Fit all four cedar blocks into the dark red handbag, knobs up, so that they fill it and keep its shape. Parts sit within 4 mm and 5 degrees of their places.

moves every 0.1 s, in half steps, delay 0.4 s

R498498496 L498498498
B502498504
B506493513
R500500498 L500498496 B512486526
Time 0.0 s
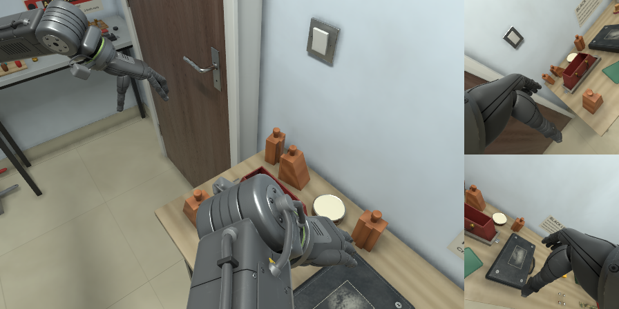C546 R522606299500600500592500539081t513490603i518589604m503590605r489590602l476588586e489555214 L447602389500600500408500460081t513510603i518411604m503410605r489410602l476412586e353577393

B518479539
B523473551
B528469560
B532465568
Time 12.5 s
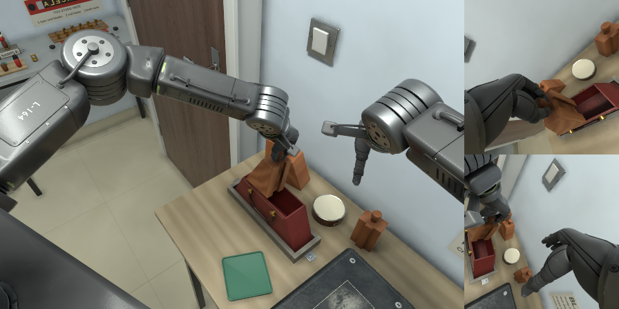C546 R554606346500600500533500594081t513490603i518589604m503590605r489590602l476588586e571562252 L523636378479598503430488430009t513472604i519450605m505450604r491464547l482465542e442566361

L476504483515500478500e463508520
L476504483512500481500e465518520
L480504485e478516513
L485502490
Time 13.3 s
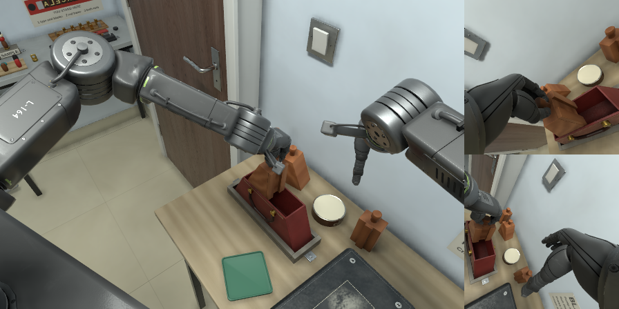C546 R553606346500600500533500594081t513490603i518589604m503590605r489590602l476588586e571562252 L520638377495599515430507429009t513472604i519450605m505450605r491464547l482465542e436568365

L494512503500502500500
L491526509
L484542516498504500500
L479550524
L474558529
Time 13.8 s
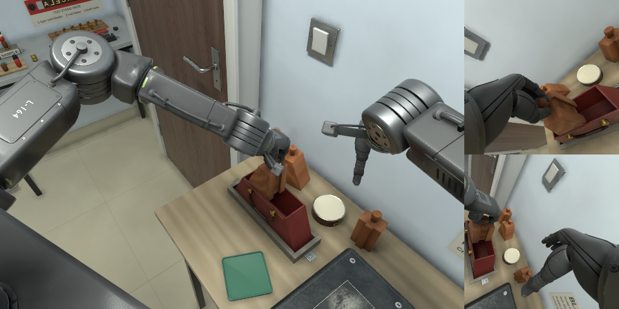C546 R554606346500600500533500594081t513490603i518589604m503590605r489590602l476588586e571562252 L520638376495599515430507429009t513472604i519450605m505450605r491464547l482465542e435568365

L472560531498500498500t500491497i500504498e487534508
L474556529
L477550523
L481544520
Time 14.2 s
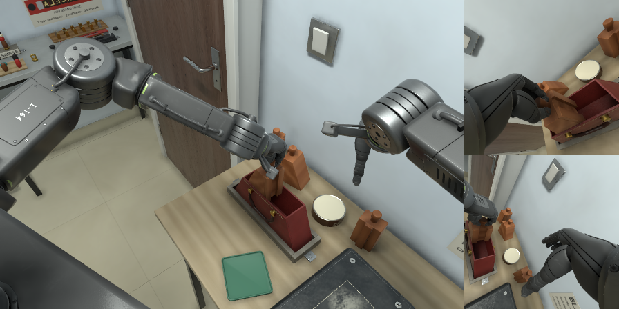C546 R554606346500600500533500594081t513490603i518589604m503590605r489590602l476588586e571562252 L518645379495599514428506431009t513472604i519450605m505450605r491464547l482465542e434572366

L484538516
L486530512
L489520511
L491510505
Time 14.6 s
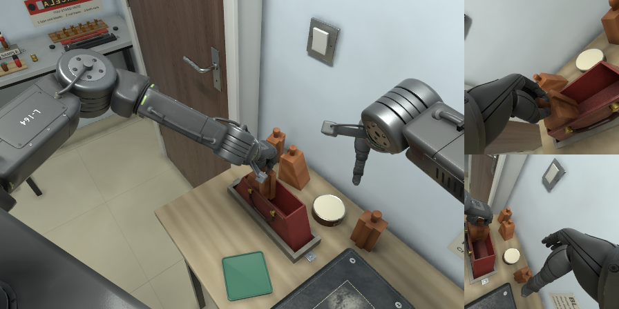C546 R554606346500600500533500594081t513490603i518589604m503590605r489590602l476588586e571561252 L514655384496599513428506431009t513472604i520450605m505450605r491464547l482465542e431578367

hold
hold
hold
hold
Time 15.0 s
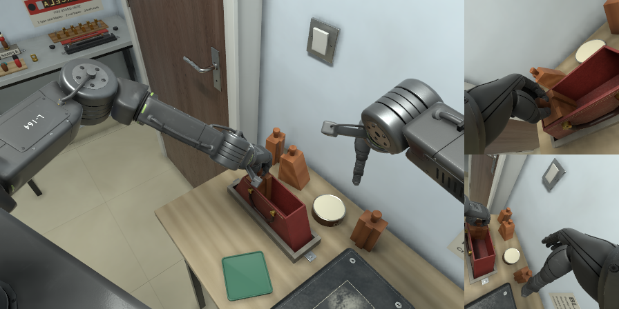C546 R554606346500600500533500594081t513490603i518589604m503590605r489590602l476588586e571561252 L512661387496599513428506431009t513472604i520450605m505450605r491464547l482465542e430582368

Ri501500500r500493501l500499501
Rm501500500r500468497l501483506
Ri502500500m502500500r501447476l505456499
Rr502454458l506447476 Lm500507496
Rr502475461l504463460
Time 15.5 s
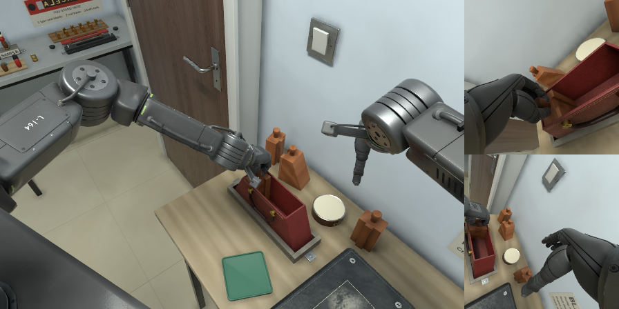C546 R554606346500600500533500594081t513490603i518589604m503590605r489590602l476588586e571561252 L512662387496599513428506431009t513472604i520450605m505450604r491464547l482465542e430583368

Rr500496477l501487466
Rr500499493l500501485
Rr500500495l501501495
Rr501499497
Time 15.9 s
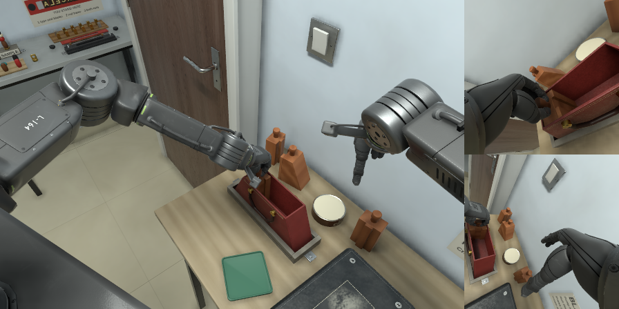C546 R554606346500600500533500594081t513490603i520589604m505590605r491535572l482537577e571561252 L512662387496599513428506431009t513472604i520450605m505450604r491464547l482465542e430582368

L496500500
Rr500500499l500500499 L496502500t500495499i499502500m500504499
Lt499500500i500501500m500500501
Lt500501500i500499500m500499500
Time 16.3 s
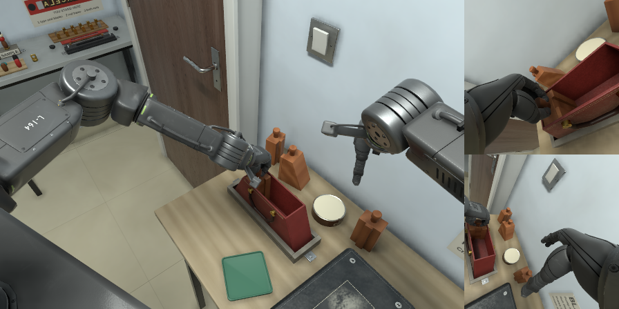C546 R554606346500600500533500594081t513489603i520589604m505590605r491534559l482533552e571561252 L512662387496599513428506431009t513472604i520450605m505450604r491464547l482465542e430582368

Lt500502500i500498500m500498500
Lt500502500i500497500m500498499
Lt500503500i500497500m500497500
Lt500508500i500493500m500493500r500501503l500502502
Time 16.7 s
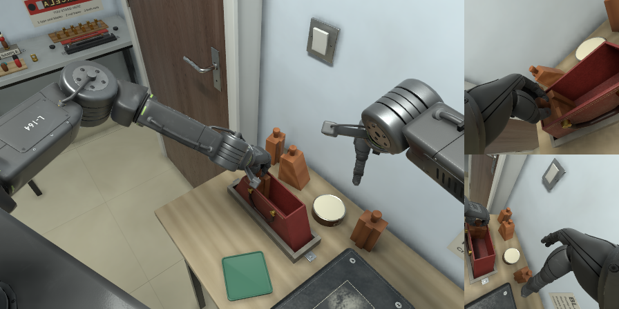C546 R554606346500600500533500594081t513489603i520589604m505590605r492533556l482533550e571561252 L511662387496599513428506431011t512473604i520450605m505449605r491464547l482465542e430583368

Lt500510500i500493500l500502504
Lt500510500m500494500r500502506l500501503
Lt500508500i500497500r500501503l501501505
hold
Lm500499501r500500502
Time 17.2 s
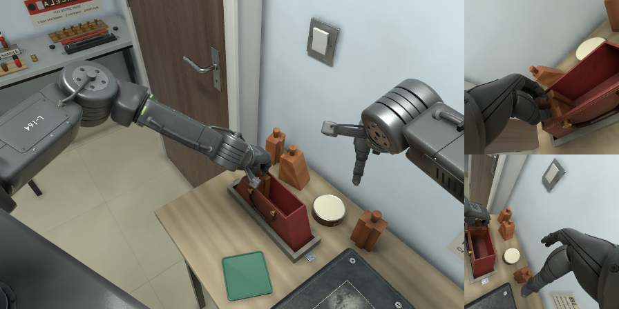C546 R554606346500600500533500594081t513489603i520589604m505590605r492533556l482533550e571561252 L511662387496599513428506431018t512476604i520446605m505445605r491464547l482465543e430583368

R500508500500494500500t500505501i500492501m500494500 L496490500496500498500t501503501
R508522503500484500500t500511501i500486501m500489500 L496474500492500497500l500500501
R521546507500470500500t500511501i500486501m500488500 L495452505487498494500t501501501r500500502l500500501
R535570508500454500500t500513500i500489500m500488500e508536497 L495430511483496494500t500497500e479456504
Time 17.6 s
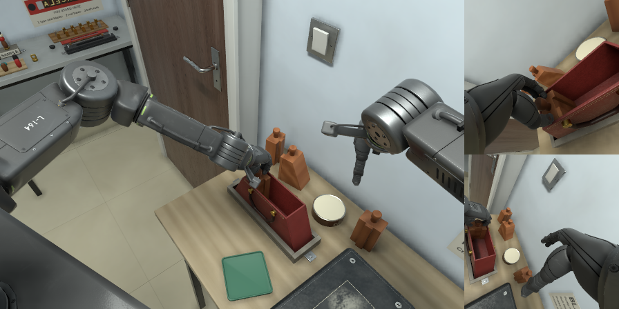C546 R554606346500600500533500594081t513489603i520589604m505590605r492533556l482533550e571561252 L512662387496599513428506431032t512484604i520440605m505440605r491466552l482467548e430583368

R547590512500442500500t500512500i500489500m500488500e508542501 L491418521483492494500t499496500
R553600512502436500500t500512500i500490500m500488500 L486416531486488496500t499496500
R555606515502434500500t500506500i500496500m500493500 L483426536492486497500
R557606515502434498500t500504500i500496500m500495500 L486444535496486500500
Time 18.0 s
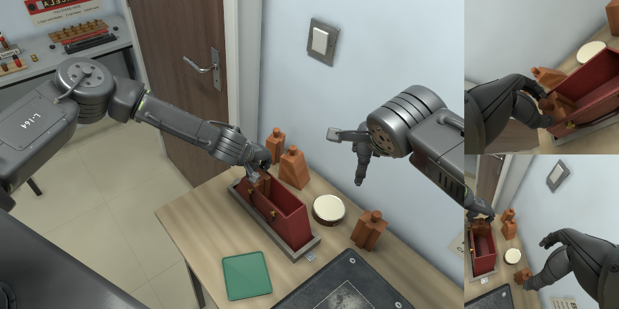C546 R555610347500600500525500597067t513499605i520576606m505580605r492533556l482533550e572564252 L511659387497600509429504430035t513487605i520440605m505439606r491466554l482467549e428581369

R555602515502438498500t500503500m500497500 L489464523
R551592512502444498500t500504500 L493482511500494500500
R545582512502454498500i500497499m500497499r500500499 L496494503
R541574511502462498500t500501500i500500499m500499500
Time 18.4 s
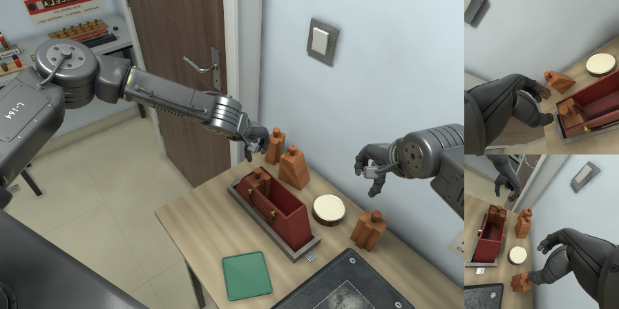C546 R564627349499600499488501599042t513511605i520565606m505567605r492533556l482533550e573572253 L510645392500600501433500426031t512482605i520440605m505439606r491466555l482467550e423572369

R537562511502472498500t500501500i500501500
R531548508500482498500
R520532504
R510516501
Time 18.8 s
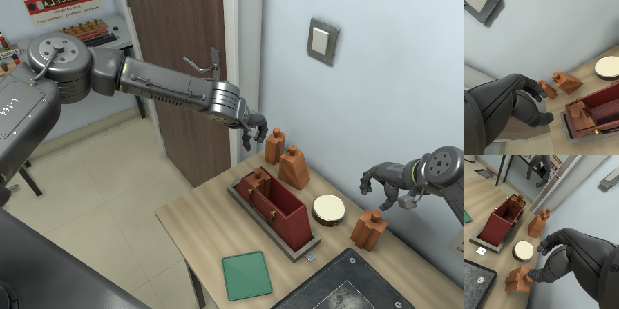C546 R574644352499600499455500590036t513515605i520563605m505564605r492533556l482533550e572584261 L509640395500600500437500423030t512482605i520440605m505439606r491466555l482467550e422570369

hold
hold
hold
R496510500
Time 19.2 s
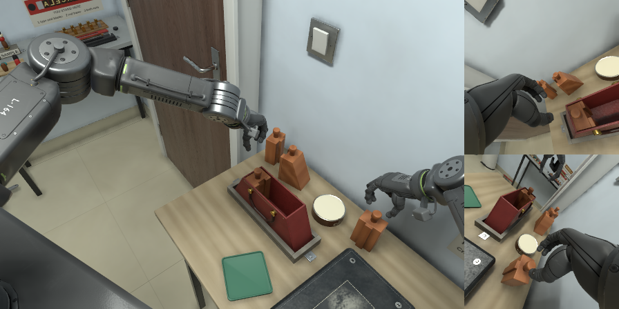C546 R580653354499600500444500583035t513515605i520564605m505563605r492533555l482533550e569592269 L509640395500600500437500423030t512482605i520440605m505439606r491466555l482467550e422571369

R498524500
R498538500
R498542498e489520521
R498540498
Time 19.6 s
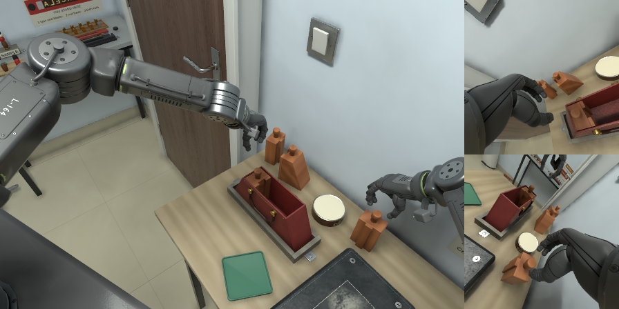C546 R581654354500600500444500583035t513516605i520564605m505563605r492533555l482533550e568592269 L509640395500600500437500423030t512482605i520440605m505439606r491466555l482467550e422571369

R496534498
R496522498502498498500
hold
hold
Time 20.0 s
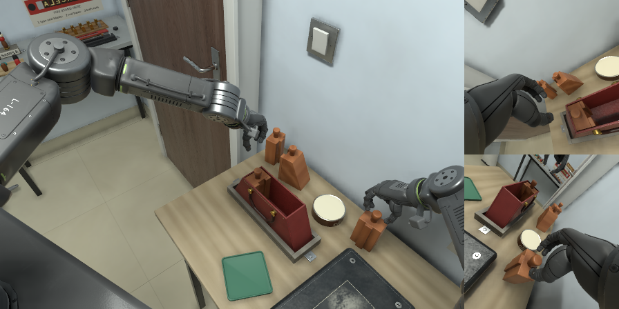C546 R581661354500600500444500583035t513516605i520564605m505563605r492533555l482533550e567595271 L509640395500600500437500423030t512482605i520440605m505439606r491466555l482467550e422571369

R498496498500500500500t500503500i500497500m500497500
Rt500508500i500491500m500491500
Rt500512500i500488500m500488500
Rt500511500i500488500m500489500
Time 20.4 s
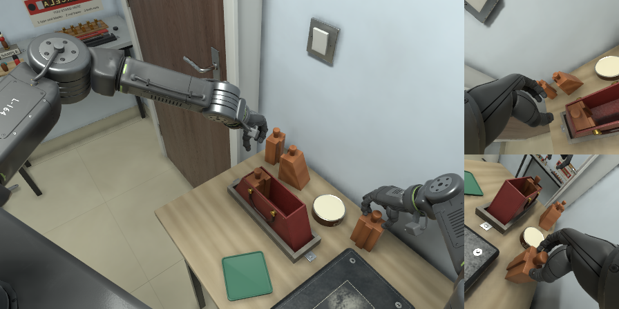C546 R581665354500600500443500582035t513516605i520564605m505563605r492533555l482533550e566597272 L509640395500600500437500423030t512482605i520440605m505439606r491466555l482467550e422571369

Rt500504499i500498499m500498499
Rt500507497i499497498m500498498r500501498l500500498
Rt501511496i499496498m500496497r500500497
Rl501500498
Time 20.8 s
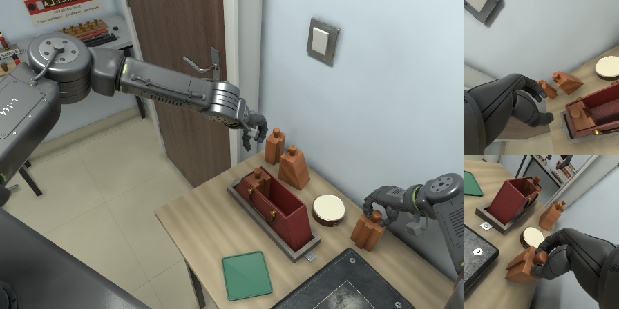C546 R581665354500600500443500582018t513524605i520554606m505554606r492533555l482533550e566597272 L509640395500600500437500423030t512482605i520440605m505439606r491466555l482467550e422571369

R496494500i499495499m500495498r500500498l501500498
R496480500i499494498m500494498r500500498
R496460500r500500498l500500498
R496430498r500500498l500500498
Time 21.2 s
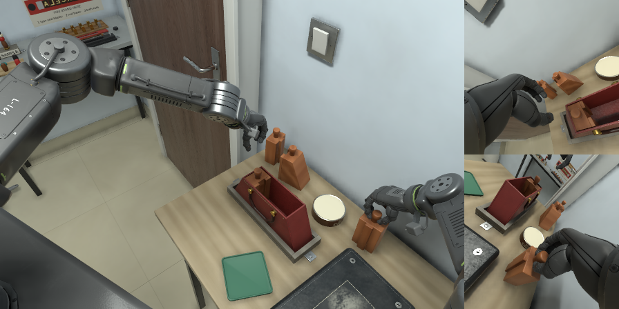C546 R581665354500600500443500582010t513529603i520552605m505552604r492534553l482533548e566597272 L509640395500600500437500423030t512482605i520440605m505439606r491466555l482467550e422571369

R494406497
R484386498498500498500t500509497i500495499r500500498l500501498e514440482
R470378498498500496500e514432482
R449382502497500492500
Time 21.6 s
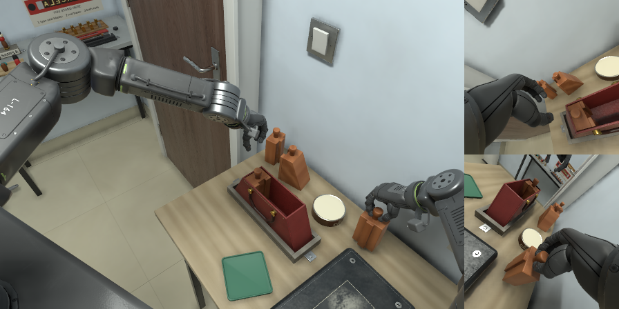C546 R581661354500600500443500582010t513529603i519551604m505551604r492533551l482533546e567596272 L509641395500600500437500423030t512482605i520440605m505439606r491466555l482467550e422571369

R429394503495500487500r500501499l500501499
R411412505496500485500
R405430505494500483500
R417448504495500487500e493454507
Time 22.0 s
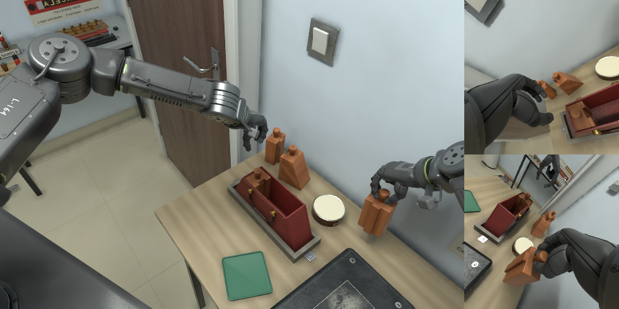C546 R578642354502600500443501582009t513529603i520551605m505551604r492533549l482534544e570586267 L509640395500600500437500423030t512482605i520440605m505439606r491466555l482467550e422571369

R437464502497500490500r500501499l500500499
R464480502
hold
hold
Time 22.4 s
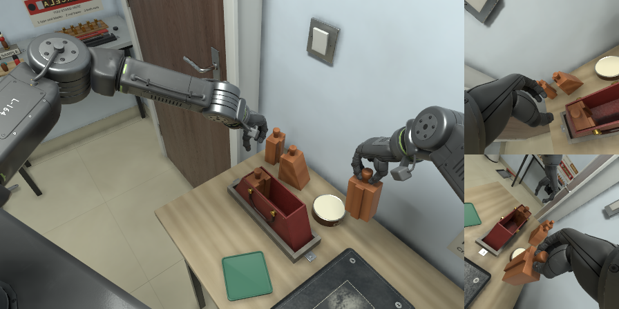C546 R564627355512599497444509582009t513529603i520551605m505551604r492534548l482535543e571576265 L509640395500600500437500423030t512482605i520440605m505439606r491466555l482467550e422571369

Rr499501499
hold
B500501499
B501506491
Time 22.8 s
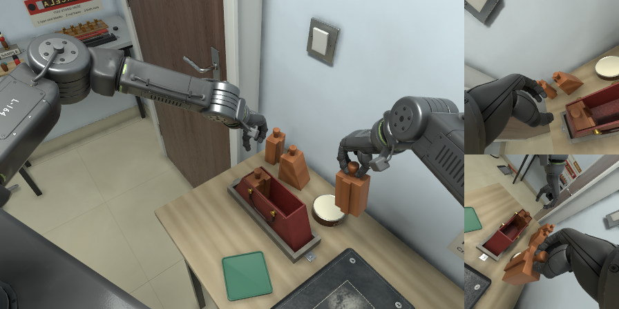C546 R558624356515599496445512582009t513529603i520551605m505551604r492535547l482535543e570571265 L509640395500600500437500423030t512482605i520440605m505439606r491466555l482467550e422571369

B504517477
B507529461
B510540447
B513547437
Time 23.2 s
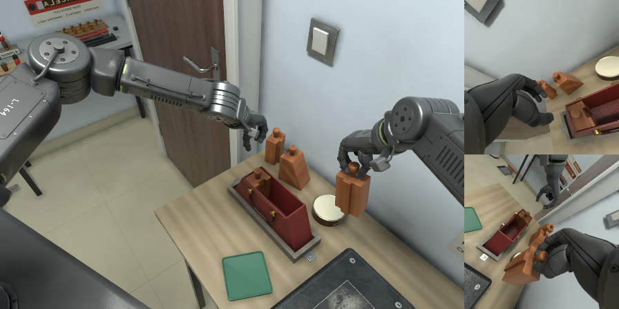C546 R558624355514599496445512582009t513529603i520551605m505551604r491536547l482535542e570571265 L509640395500600500437500423030t512482605i520440605m505439606r491466555l482467550e422571369

B514551431
B514551430
B514549432
B513544439
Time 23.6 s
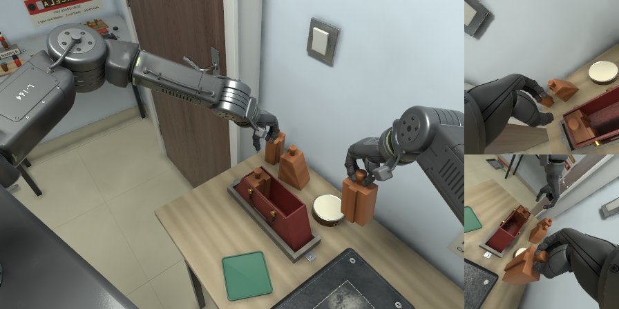C546 R561624350514599494455511589009t513529603i520551605m505551604r491536547l481535542e562571260 L517640395500600500427500431030t512482605i520440605m505439606r491466555l482467550e426571379

B510536451
B506525466
B503513482
R499496492500500500500
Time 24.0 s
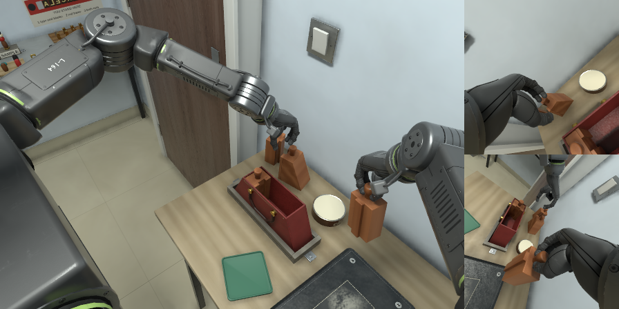C546 R562624340512599491475512596009t513529603i520550605m505551604r491536547l481535542e546571252 L529640394500600500415500448030t512482605i520440605m505439606r491466555l482467550e437571396

hold
hold
Rt502509497
hold
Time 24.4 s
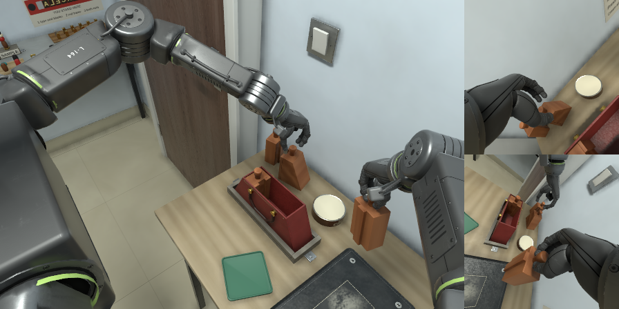C546 R562624337512599490483512598009t513529603i520550605m505551604r491536547l481535542e537571249 L534641393500600500411500455030t512482605i520440605m505439606r491466555l482467550e444571404

hold
R496498500
hold
hold
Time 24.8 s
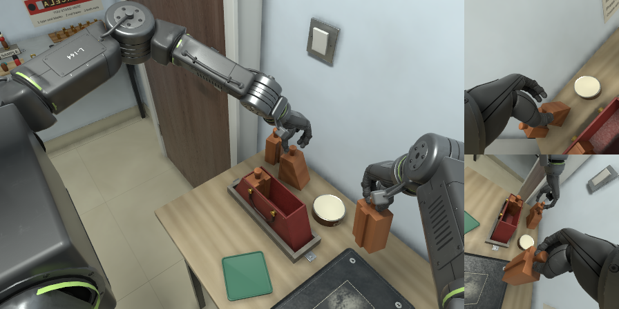C546 R563624336512599490483512598009t513529603i520551605m505551604r491536547l481535542e537571249 L534640392500600500411500455030t512482605i520440605m505439606r491466555l482467550e444571404

hold
hold
Rt500509498i498495498m499496499 L500506514500490500500t500503500i500497501m500498500
L502514531500476500500
